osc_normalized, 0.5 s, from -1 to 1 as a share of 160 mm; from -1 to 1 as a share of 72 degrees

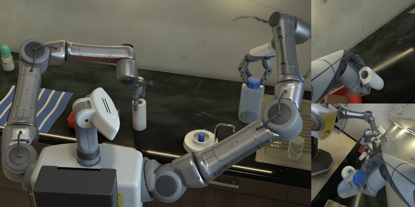R 459 -520 342, 0 0 -100, 26 97 0, 38, tips 14 25 134, 26 80 135, 7 79 135, -11 72 131. L 600 -93 129, 0 0 -100, -99 10 0, 61, tips 12 -12 134, 25 -90 136, 7 -89 136, -11 -89 132. Base. Camera -1006 -273 1271, 81 6 -58, 7 -100 0

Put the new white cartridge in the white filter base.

[0.000, 0.000, 0.000, 0.000, 0.000, 0.000, 0.55, 0.006, 0.000, 0.000, 0.000, 0.000, 0.000, 0.000, 0.000, 0.000, 0.000, 0.000, 0.000, 0.000, 0.001, -0.077, 0.000, 0.000, 0.000, 0.31, 0.008, -0.041, 0.006, 0.000, 0.053, 0.000, 0.000, 0.060, 0.000, 0.000, 0.052, 0.000, 0.000, 0.000, 0.000]
